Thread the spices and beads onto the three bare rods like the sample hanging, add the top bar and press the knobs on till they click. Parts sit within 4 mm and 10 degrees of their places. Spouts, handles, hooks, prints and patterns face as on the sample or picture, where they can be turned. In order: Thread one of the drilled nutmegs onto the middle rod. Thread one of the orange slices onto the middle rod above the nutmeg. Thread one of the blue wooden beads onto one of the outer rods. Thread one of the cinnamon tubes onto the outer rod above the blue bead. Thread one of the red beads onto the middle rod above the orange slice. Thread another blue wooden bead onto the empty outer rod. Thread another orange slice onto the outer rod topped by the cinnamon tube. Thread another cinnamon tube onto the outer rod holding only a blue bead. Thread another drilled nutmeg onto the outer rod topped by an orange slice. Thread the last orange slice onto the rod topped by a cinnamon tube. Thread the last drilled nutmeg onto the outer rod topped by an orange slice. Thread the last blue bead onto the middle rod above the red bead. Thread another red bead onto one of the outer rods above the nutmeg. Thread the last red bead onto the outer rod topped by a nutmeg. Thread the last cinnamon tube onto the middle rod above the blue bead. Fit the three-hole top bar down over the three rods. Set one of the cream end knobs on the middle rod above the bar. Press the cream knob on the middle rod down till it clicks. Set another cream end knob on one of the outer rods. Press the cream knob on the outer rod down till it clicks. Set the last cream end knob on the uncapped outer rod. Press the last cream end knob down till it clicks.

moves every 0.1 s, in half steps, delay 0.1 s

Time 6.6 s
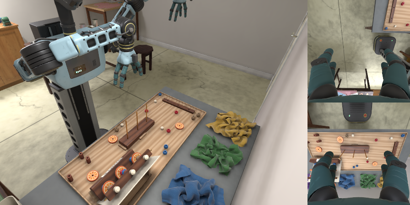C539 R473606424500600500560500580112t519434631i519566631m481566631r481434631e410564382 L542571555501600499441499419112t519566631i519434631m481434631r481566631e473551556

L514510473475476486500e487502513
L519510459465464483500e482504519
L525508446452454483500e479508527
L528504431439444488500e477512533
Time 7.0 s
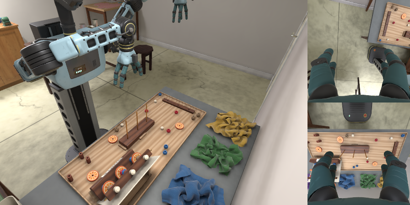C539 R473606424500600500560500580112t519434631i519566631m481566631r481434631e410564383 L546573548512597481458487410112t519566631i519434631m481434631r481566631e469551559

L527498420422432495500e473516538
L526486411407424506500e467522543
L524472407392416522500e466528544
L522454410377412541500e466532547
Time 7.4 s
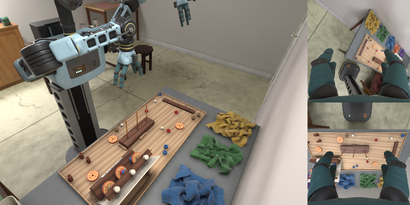C539 R473606424500600500560500580112t519434631i519566631m481566631r481434631e410564383 L552571531529576442500439421112t519566631i519434631m481434631r481566631e464554566

L520440419362412560500e465538549
L521432438349416583500
L524432463339424603500
L527442488333436621500
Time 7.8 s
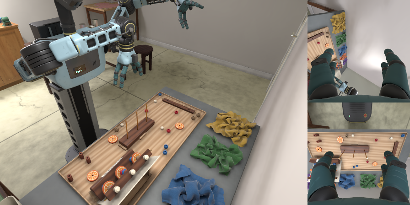C539 R473606424500600500560500580112t519434631i519566631m481566631r481434631e410564382 L558557518549517415566429524112t519566631i519434631m481434631r481566631e457561574

L531466509327448634500e476558540
L534498521324460645500e482564536
L533534523326472649500e485564532
L528582516334480652500e490562525
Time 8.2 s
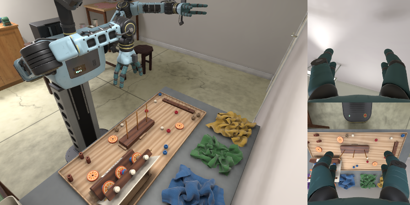C539 R473606424500600500560500580112t519434631i519566631m481566631r481434631e410564382 L565556522570484430569539560112t519566631i519434631m481434631r481566631e452572581

L517654501343478659500e493562522
L492736478360472670500e494558518
L450792454382470677500e497554513
L401798435407468671500e498544509
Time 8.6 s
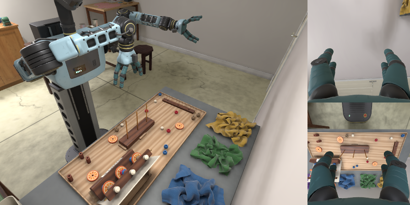C539 R473606424500600500560500580112t519434631i519566631m481566631r481434631e410564382 L565594519585513449478597489112t519566631i519434631m481434631r481566631e451584585

L358768422429470660500e497532508
L333720421449474643500e503530502
L332668430467480621500e503530502
L349620443478486597500e506526499
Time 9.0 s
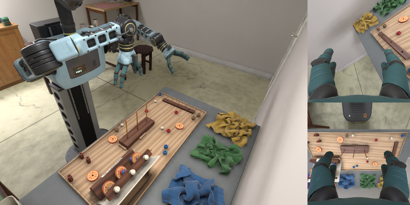C539 R473606424500600500560500580112t519434631i519566631m481566631r481434631e410564382 L534642504554565446418525449112t519566631i519434631m481434631r481566631e450590586

L381578458488492571500e504518501
L423544475494496546500
L463518489
hold
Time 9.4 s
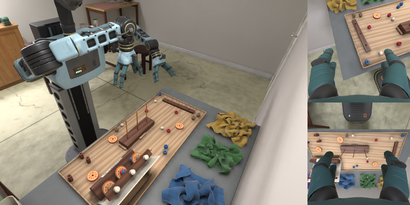C539 R473606424500600500560500580112t519434631i519566631m481566631r481434631e410564383 L520650499537574444416500445112t519566631i519434631m481434631r481566631e450593586

hold
hold
L499498502500500500500
Rt500504500i500496500m500496500r500504500 Lt500495500i500505500m500505500r500495500
R494498495502504501500t500512500i500488500m500488500r500512500 L500496497t500488500i500512500m500512500r500488500
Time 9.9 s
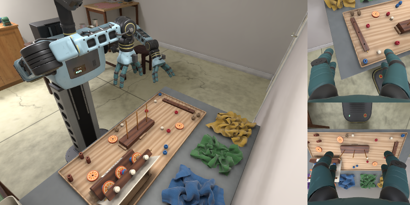C539 R473606424500600500560500580112t519434631i519566631m481566631r481434631e410564383 L520650499536575444416500446112t519566631i519434631m481434631r481566631e450593586

R493496489503508502500 L505492491500498500500t500488500i500512500m500512500r500488500
R488502480506516505500t500511500i500489500m500489500r500511500 L513488477500496500500t500489500i500511500m500511500r500489500
R485510471508524509500t500511499i500490499m500490499r500510499 L521490463500492500500t500489500i500511500m500511500r500489500
R479520461510532510500t500511500i500489500m500489500r500511500 L530494445501488498500t500489500i500511500m500511500r500489500
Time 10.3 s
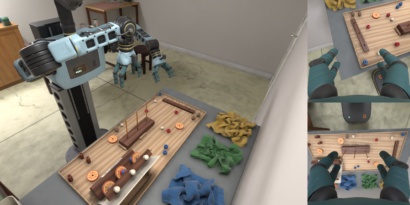C539 R472606422498600503565500576090t519447631i519553631m481553631r481447631e409565380 L522649497537575445417499444089t519552631i519447631m481447631r481553631e455593585

R479526456511538511500t500511500i500489500m500489500r500511500 L539498434501484498500t500489500i500511500m500511500r500489500
R477530452514540511500t500505500i500490500m500490500r500510500 L543502425498482499500t500489500i500511500m500511500r500489500
R477530452516540512500t500505500i500496500m500496500r500504500e470520464 L547504420498482499500t500489500i500511500m500511500r500489500
R475532450517540511500i500496500m500496500r500504500 L547508420498482499500t500489500i500511500m500511500r500489500
